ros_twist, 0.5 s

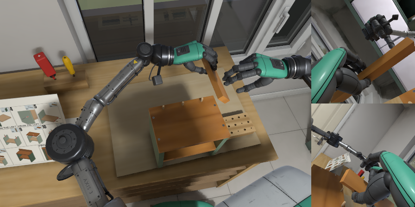R 443 -80 368, 0 71 -71, 1 71 71, 62, tips 15 8 124, 23 85 126, 6 86 126, -10 40 66, -22 39 59. L 537 -31 333, -4 -72 -69, -7 69 -72, 12, tips 16 -32 124, 21 -59 125, 4 -59 125, -12 -58 121, -28 -56 109. Base. Camera 98 175 880, 50 -3 -87, -6 -100 1

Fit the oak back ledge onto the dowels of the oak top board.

right_twist: {linear: {x: 0.004, y: -0.028, z: 0.019}, angular: {x: -0.04, y: 0.01, z: 0.00}}
right_gripper: {position: 0.049}
right_thumb: {thumb_x: 0.000, thumb_y: 0.018, thumb_z: 0.000}
right_index: {index_x: 0.000, index_y: -0.017, index_z: 0.000}
right_middle: {middle_x: 0.000, middle_y: -0.020, middle_z: 0.000}
right_ring: {ring_x: 0.000, ring_y: 0.000, ring_z: 0.000}
right_little: {little_x: 0.000, little_y: 0.000, little_z: 0.000}
left_twist: {linear: {x: 0.000, y: 0.005, z: 0.006}, angular: {x: -0.04, y: -0.02, z: 0.18}}
left_gripper: {position: 0.000}
left_thumb: {thumb_x: -0.003, thumb_y: 0.002, thumb_z: 0.002}
left_index: {index_x: 0.000, index_y: 0.000, index_z: 0.000}
left_middle: {middle_x: 0.000, middle_y: 0.000, middle_z: 0.000}
left_ring: {ring_x: 0.000, ring_y: 0.000, ring_z: 0.000}
left_little: {little_x: 0.000, little_y: 0.000, little_z: 0.000}
cmd_vel: {linear: {x: 0.000, y: 0.000}, angular: {z: 0.000}}
